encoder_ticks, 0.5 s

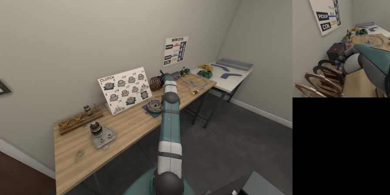R joints 41 58 44 18 63, 737 -538 108, 77 4 -63, 7 -100 2, 0, tips 16 40 124, 28 50 125, 7 51 125. Torso joints 476. Base. Head -32 37. Camera 14 127 592, 68 -42 -60, -53 -85 0
2513,2704,2544,2256,2760,0,16,40,124,28,50,125,7,51,125,476,0,0,2048,1685,2470

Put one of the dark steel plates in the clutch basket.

2513,2697,2512,2294,2760,0,19,70,108,19,36,118,5,36,116,476,0,0,2048,1685,2470
